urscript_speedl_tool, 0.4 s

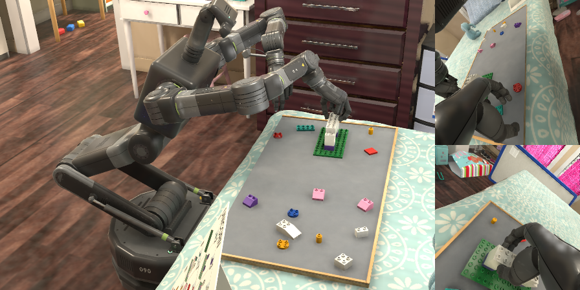R 352 905 1768, 2 100 6, 95 0 -31, 31, tips 15 22 124, 23 68 125, 7 68 125, -10 43 56, -22 42 51. L 163 905 1885, 0 100 0, -17 0 98, 43, tips 15 -17 124, 23 -75 125, 7 -76 125, -10 -40 66, -21 -39 60. Base. Camera 1000, -3 49 87, 100 5 0

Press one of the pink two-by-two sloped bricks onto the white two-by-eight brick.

speedl(in_tool([-0.125, 0.002, -0.090, -0.01, -0.03, 0.00]), a=5) # right
rq_move(125) # right
set_thumb([0.002, -0.020, 0.000]) # right
set_index([0.000, 0.025, 0.000]) # right
set_middle([-0.001, 0.025, 0.000]) # right
set_ring([0.000, -0.004, 0.014]) # right
set_little([0.000, -0.002, 0.009]) # right
speedl(in_tool([0.001, 0.001, 0.000, 0.00, 0.00, 0.00]), a=5) # left
rq_move(140) # left
set_thumb([0.000, 0.000, 0.000]) # left
set_index([0.000, 0.000, 0.000]) # left
set_middle([0.000, 0.000, 0.000]) # left
set_ring([0.000, 0.000, 0.000]) # left
set_little([0.000, 0.000, 0.000]) # left
set_base([0.000, 0.000, 0.000])
